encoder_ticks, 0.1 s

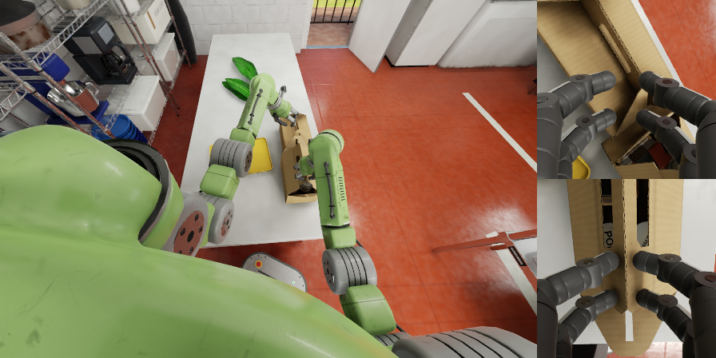R joints -31 -11 66 60 44 -126 136, 494 50 196, 21 11 -97, 49 -87 1, 11, tips 18 -14 145, 18 13 144, -18 16 145, -18 -16 145. L joints 11 22 55 21 52 -92 105, 723 217 217, 43 -33 -84, -8 -94 33, 18, tips 19 17 147, 18 -17 147, -18 -17 147, -18 17 147. Torso joints 770. Base. Camera 93 30 819, 44 21 -87, 43 -90 0
1690,1927,2797,2730,2545,614,3595,11,18,-14,145,18,13,144,-18,16,145,-18,-16,145,2171,2299,2678,2290,2638,1007,3246,18,19,17,147,18,-17,147,-18,-17,147,-18,17,147,770,0,0,2048

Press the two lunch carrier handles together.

1690,1927,2772,2732,2525,645,3576,11,18,-13,145,18,12,145,-18,13,145,-18,-13,145,2171,2303,2674,2289,2638,1008,3245,18,19,17,147,18,-17,147,-18,-17,147,-18,17,147,770,0,0,2048
